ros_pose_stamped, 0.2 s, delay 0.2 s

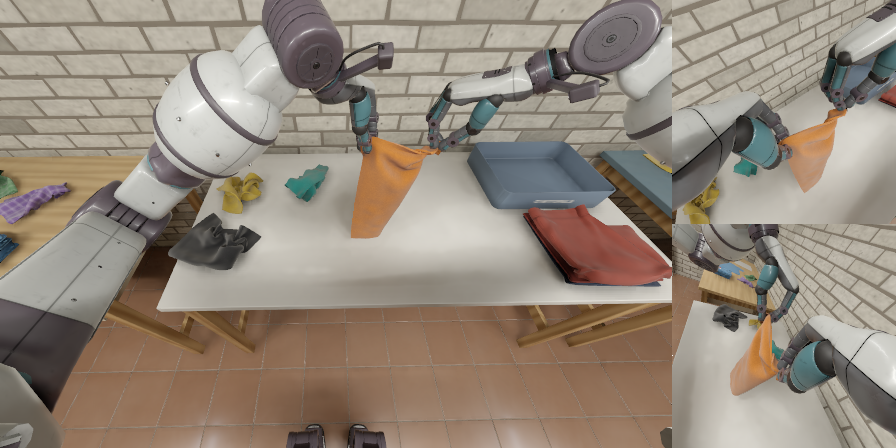R 622 -230 1183, 6 18 -98, 52 83 19, 0, tips 22 53 151, 29 70 153, 7 67 152. L 620 -66 1184, -6 -25 -97, -97 26 -1, 0, tips 24 -51 152, 31 -69 154, 7 -61 155. Base. Head 0 52. Camera 163 0 1484, 62 0 -79, 0 -100 0
right_pose: {position: {x: 0.6219, y: -0.2303, z: 1.1834}, orientation: {x: 0.273, y: 0.957, z: 0.097, w: 0.004}}
right_gripper: {position: 0.0000}
right_thumb: {thumb_x: 0.0217, thumb_y: 0.0535, thumb_z: 0.1510}
right_index: {index_x: 0.0287, index_y: 0.0700, index_z: 0.1534}
right_middle: {middle_x: 0.0066, middle_y: 0.0667, middle_z: 0.1520}
left_pose: {position: {x: 0.6196, y: -0.0656, z: 1.1836}, orientation: {x: 0.602, y: -0.787, z: 0.083, w: 0.103}}
left_gripper: {position: 0.0000}
left_thumb: {thumb_x: 0.0242, thumb_y: -0.0505, thumb_z: 0.1522}
left_index: {index_x: 0.0314, index_y: -0.0694, index_z: 0.1538}
left_middle: {middle_x: 0.0074, middle_y: -0.0608, middle_z: 0.1546}
base: {forward: 0.0000, left: 0.0000, turn_left: 0.000}
head: {pan: -0.001, tilt: 0.907}

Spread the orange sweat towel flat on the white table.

right_pose: {position: {x: 0.6352, y: -0.2285, z: 1.1824}, orientation: {x: 0.340, y: 0.926, z: 0.149, w: -0.075}}
right_thumb: {thumb_x: 0.0249, thumb_y: 0.0776, thumb_z: 0.1400}
right_index: {index_x: 0.0288, index_y: 0.0513, index_z: 0.1456}
right_middle: {middle_x: 0.0062, middle_y: 0.0619, middle_z: 0.1498}
left_pose: {position: {x: 0.6328, y: -0.0647, z: 1.1833}, orientation: {x: 0.594, y: -0.793, z: 0.081, w: 0.104}}
left_thumb: {thumb_x: 0.0254, thumb_y: -0.0789, thumb_z: 0.1394}
left_index: {index_x: 0.0293, index_y: -0.0505, index_z: 0.1457}
left_middle: {middle_x: 0.0070, middle_y: -0.0499, middle_z: 0.1484}
base: {forward: 0.0000, left: -0.0001, turn_left: 0.000}
head: {pan: 0.000, tilt: 0.907}
